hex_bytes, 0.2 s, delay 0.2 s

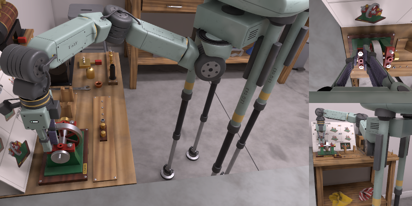R -234 548 445, 0 100 0, -12 0 99, 14. Base. Camera 666, 6 65 76, 100 -9 0

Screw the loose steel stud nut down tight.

7FB7F180080B7F92D1C21800800800
